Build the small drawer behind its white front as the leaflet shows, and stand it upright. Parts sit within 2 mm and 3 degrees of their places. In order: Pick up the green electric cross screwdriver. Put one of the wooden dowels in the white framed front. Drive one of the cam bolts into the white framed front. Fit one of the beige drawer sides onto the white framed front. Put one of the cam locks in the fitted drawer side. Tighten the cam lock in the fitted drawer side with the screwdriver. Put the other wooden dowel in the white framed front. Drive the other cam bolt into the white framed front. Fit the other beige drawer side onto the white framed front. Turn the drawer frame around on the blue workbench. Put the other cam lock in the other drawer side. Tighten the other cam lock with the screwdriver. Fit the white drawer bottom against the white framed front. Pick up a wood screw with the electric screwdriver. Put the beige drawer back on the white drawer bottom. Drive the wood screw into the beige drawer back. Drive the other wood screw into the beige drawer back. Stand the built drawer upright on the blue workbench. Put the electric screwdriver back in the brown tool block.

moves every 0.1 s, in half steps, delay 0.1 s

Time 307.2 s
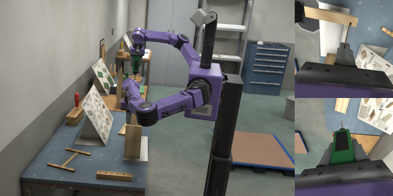C519 R487608726494597522403500475046e564567753 L486668621498600501400498499002e509618539

hold
L501504502
L501502502500500500518
hold
L501500502
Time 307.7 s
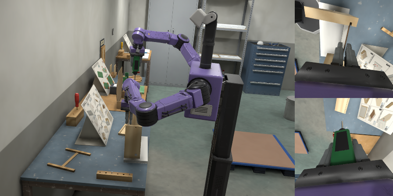C519 R487609726494597522403500475046e564567753 L486668621498600501400498499020e509618539

hold
hold
hold
L500494500
L499472498
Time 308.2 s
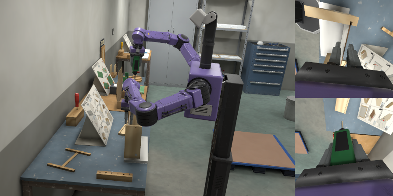C519 R487608726494597522403500475046e564567753 L486668621498600501400498499020e509618539

L491446494500498500500
L464434474500490500500
L430438455500480500500
L401450436501472497500
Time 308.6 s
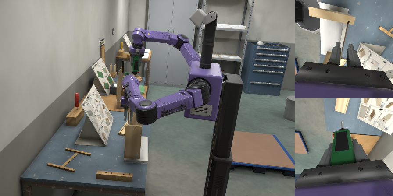C519 R487609726494597522403500475046e564567753 L484662620498600501400498498020e508615539

L386460429501468497500e506482487
L380464426502468499500
L380466426500468500540
L380464426500468500540
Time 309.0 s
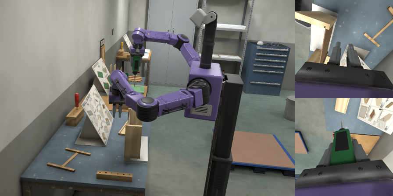C519 R487608726494597522403500475046e564566753 L467655610499600501402500482020e509611537

L387466430498468501540
L418476448498476501533
L455488472
L483496489
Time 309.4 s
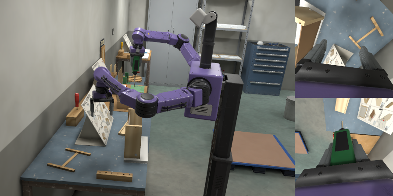C519 R487609726494597522403500475046e564566753 L449649599500600501406500465094e507607539

hold
hold
hold
hold
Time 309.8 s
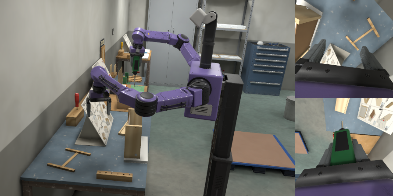C519 R487608726494597522403500475046e564566753 L447649597499600501407499463094e507607539

hold
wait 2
B500500506
B500500516
B500500530
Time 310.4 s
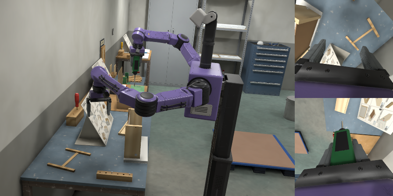C519 R487609726494597522403500474046e564566753 L447649597499600501407499463094e507607539

R498496494 L501500494 B500500543
B500500555
B500500564
R501496494500498500500 L502500496 B500500572
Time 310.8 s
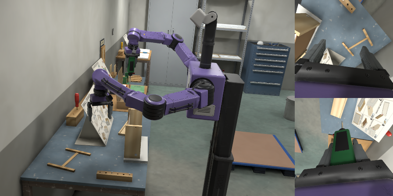C519 R477609714492597521407500464046e551566748 L452649581499600500412499453094e518607530

B500500578
B500500583
B500500585
R501498497 B500500586
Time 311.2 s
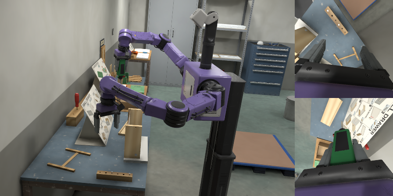C519 R463608687488597519416500445046e528566736 L466649552499600500423499436094e541607515

B500500585
R502498499 L502498499 B500500581
B500500575
B500500567
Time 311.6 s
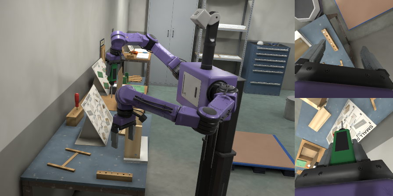C519 R454609653483597516432500427046e506566717 L488649523499600500440499420094e570607505

B500500558
R502496503 B500500547
R501498504 L499500503 B500500536
L498500504 B500500523
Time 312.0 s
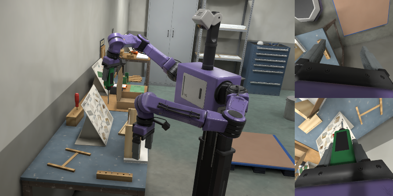C519 R453608629481597513445500417046e493566700 L508649506499600500454499411094e592607502

R499498506
R499498506 L496498505
L498498504
hold
